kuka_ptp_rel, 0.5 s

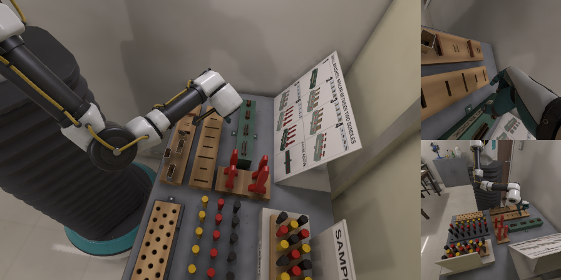R joints 6 31 89 61 -66 -84, 471 -350 66, 37 -14 -92, 33 94 -1, 34, tips 15 13 125, 15 81 125, 7 44 74, -10 40 66, -22 39 59. Torso joints 450. Base. Camera 14 -706 704, 43 39 -81, 70 -71 3

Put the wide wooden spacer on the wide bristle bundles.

PTP_REL {A1 -7.49, A2 3.50, A3 8.52, A4 9.83, A5 -9.28, A6 -14.31}
GRIP(33.9)
